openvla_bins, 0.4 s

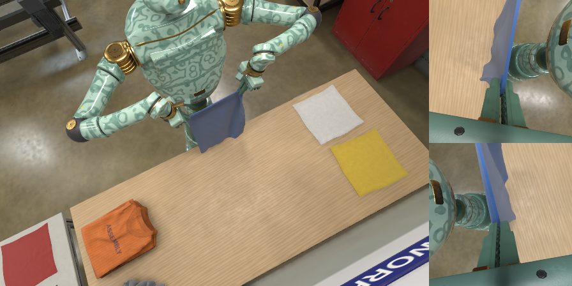R -116 -107 1015, 41 10 91, 43 86 -29, 2. L 113 -223 1037, -29 43 85, -44 -85 28, 5. Base. Camera 2189, -9 -36 -93

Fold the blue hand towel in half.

126 124 133 128 128 128 3 126 124 133 129 128 128 0 128 128 128
